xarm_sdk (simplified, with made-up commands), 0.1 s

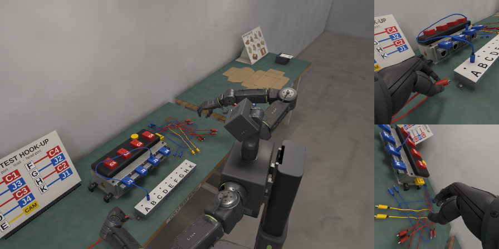R 381 -429 238, 30 -12 -95, 92 29 26, 25, tips 12 20 104, 18 58 106, 3 58 106, -10 59 102, -23 60 92. L 513 247 76, -15 -46 -87, -82 55 -15, 3, tips 13 -28 105, 13 -50 106, 6 -38 52, -8 -36 47, -18 -35 43. Base. Camera -24 873 1137, 30 -76 -58, -93 -37 1
right.set_servo_cartesian([381.1, -429.3, 237.8, 164.8, 11.4, 104.3])
right.set_gripper_position(268)
right.move_thumb(12.2, 20.0, 104.3)
right.move_index(17.6, 57.9, 105.5)
right.move_middle(3.4, 58.2, 105.6)
right.move_ring(-10.5, 59.1, 102.3)
right.move_little(-23.3, 60.5, 91.7)
left.set_servo_cartesian([513.1, 246.9, 76.4, -170.4, -27.8, -128.2])
left.set_gripper_position(35)
left.move_thumb(12.9, -28.0, 104.6)
left.move_index(13.1, -49.6, 106.0)
left.move_middle(5.7, -38.3, 52.5)
left.move_ring(-8.2, -35.7, 46.7)
left.move_little(-18.3, -35.4, 42.6)
base.move(0.0, 0.0, 0.0)

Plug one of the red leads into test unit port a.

right.set_servo_cartesian([380.9, -429.4, 237.7, 164.8, 11.4, 104.3])
right.set_gripper_position(271)
right.move_thumb(12.1, 20.3, 104.8)
right.move_index(17.6, 58.1, 105.5)
right.move_middle(3.4, 58.4, 105.7)
right.move_ring(-10.5, 58.4, 102.4)
right.move_little(-23.2, 60.3, 91.7)
left.set_servo_cartesian([511.0, 235.6, 86.2, -166.0, -19.8, -138.0])
left.set_gripper_position(0)
left.move_thumb(13.3, -39.8, 101.4)
left.move_index(15.1, -37.3, 101.9)
left.move_middle(5.7, -38.3, 52.3)
left.move_ring(-8.2, -35.6, 46.7)
left.move_little(-18.0, -35.4, 42.6)
base.move(-0.1, -0.1, 0.0)
